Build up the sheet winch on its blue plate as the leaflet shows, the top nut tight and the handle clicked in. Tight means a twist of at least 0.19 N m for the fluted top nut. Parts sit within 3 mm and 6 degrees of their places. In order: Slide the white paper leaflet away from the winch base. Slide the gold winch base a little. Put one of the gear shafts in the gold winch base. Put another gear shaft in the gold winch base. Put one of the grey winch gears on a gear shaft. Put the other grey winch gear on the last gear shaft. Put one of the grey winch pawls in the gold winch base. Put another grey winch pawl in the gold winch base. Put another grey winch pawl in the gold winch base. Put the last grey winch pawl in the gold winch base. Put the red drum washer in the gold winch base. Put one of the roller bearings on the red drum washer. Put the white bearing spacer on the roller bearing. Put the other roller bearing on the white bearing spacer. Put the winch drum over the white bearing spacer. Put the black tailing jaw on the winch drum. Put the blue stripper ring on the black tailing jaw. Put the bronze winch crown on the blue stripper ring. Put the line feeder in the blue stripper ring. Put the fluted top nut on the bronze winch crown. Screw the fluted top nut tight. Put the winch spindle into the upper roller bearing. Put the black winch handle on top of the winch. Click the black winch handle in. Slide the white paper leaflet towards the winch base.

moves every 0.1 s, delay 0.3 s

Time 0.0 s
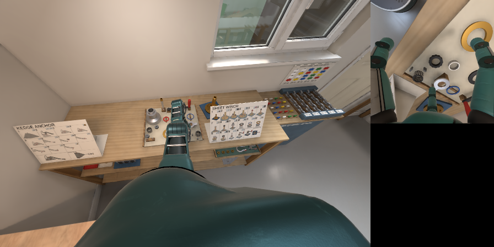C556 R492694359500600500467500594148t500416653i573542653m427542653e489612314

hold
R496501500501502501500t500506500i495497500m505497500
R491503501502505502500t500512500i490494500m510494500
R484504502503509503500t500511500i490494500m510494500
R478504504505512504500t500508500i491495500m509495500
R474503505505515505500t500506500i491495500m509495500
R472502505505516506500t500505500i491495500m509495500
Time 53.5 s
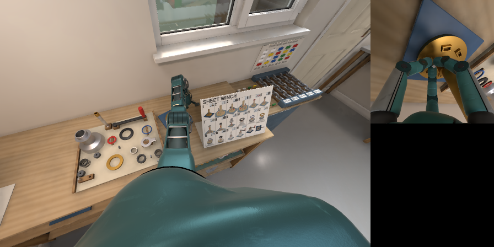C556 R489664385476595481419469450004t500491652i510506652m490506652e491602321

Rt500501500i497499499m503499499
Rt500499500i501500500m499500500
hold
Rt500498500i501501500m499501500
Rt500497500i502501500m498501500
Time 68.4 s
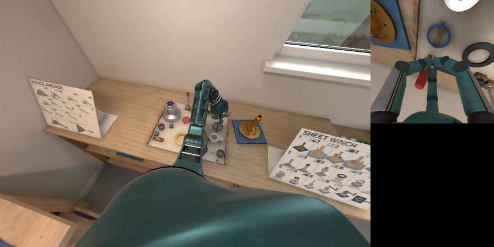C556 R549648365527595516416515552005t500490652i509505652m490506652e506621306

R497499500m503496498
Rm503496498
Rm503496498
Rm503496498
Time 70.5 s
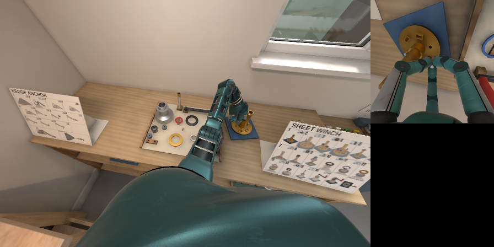C556 R577652361526596508427514567004t500490652i509505652m490506652e523611309

Rm503496498
Rm503496498
Rm503496499
R500501500m503496499
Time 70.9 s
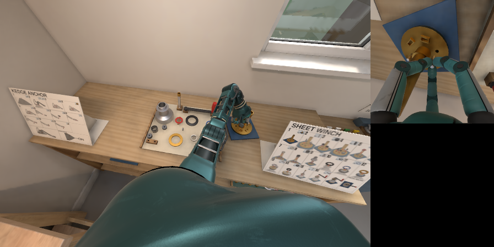C556 R581657361526596508427514567005t500490652i509505652m490506652e524610309

R500503500499500500500m503496498
R499505500497500500500m503496498
R498505500497500501500m503496498
R498505500497501501500m503496498
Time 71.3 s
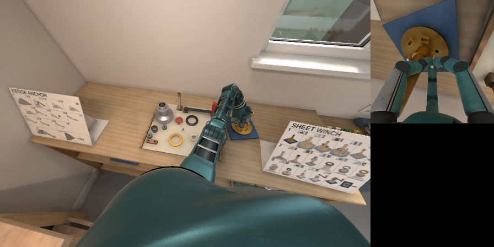C556 R581657361526596508427514567005t500490652i509505652m490506652e524610309

R499505500497501501500m503496498
R499506500497500500500m503496498
R499505500498500500500i498498499m503496498
R499506500m503496498
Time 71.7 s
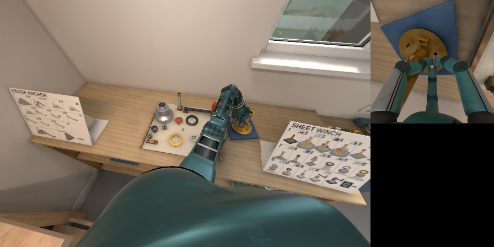C556 R580659361525597504428516567005t500490652i509505652m490506652e525606311

R500506500m503496498
R500506500m503496498
R500505500m503496498
R500504500m503496498
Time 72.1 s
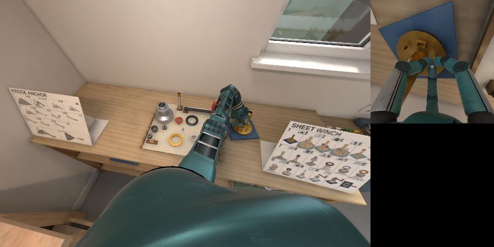C556 R580662361525597501428517567005t500490652i509505653m490506652e525605312

Rm503496498
Ri498498499m503496498
R500501500i498498499m503496498
Ri498498499m503496498
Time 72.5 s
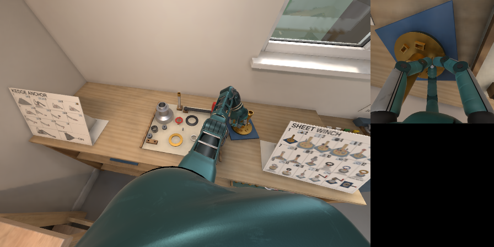C556 R580663361525597501428517567005t500490652i509505652m490506652e525605312

Ri498498499m503496498
Rt500502499i499499499m501498499
Rt500501500i499500500m501500500
Rt500499500i501500500m499500500
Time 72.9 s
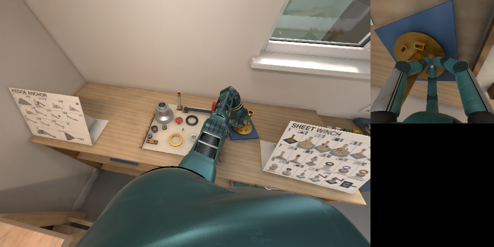C556 R580664361525597502428517567005t500490652i509505653m490506652e525604312

Rt500498500i502501500m499501500
Rt500497500i502501500m498501500
Rt500497500i503502500m497501500
Rt500493500i506503500m495503500
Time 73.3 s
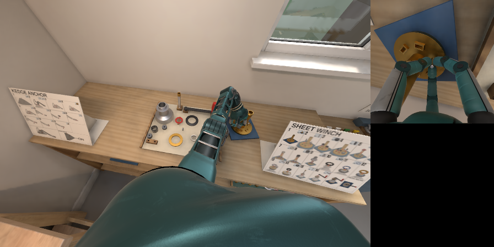C556 R580664361525597501428517567007t500489653i510506653m489507653e525604312

Rm496502500
hold
hold
hold
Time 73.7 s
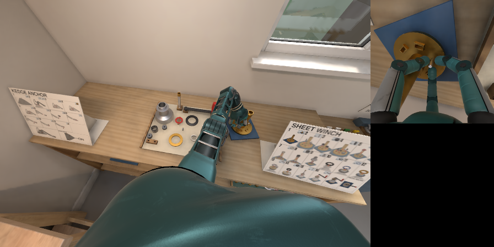C556 R580664361525597501428517567019t500482653i515509652m485509652e525604312

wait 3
R499495500
R498488500
R494482500
R489479499
R486480498
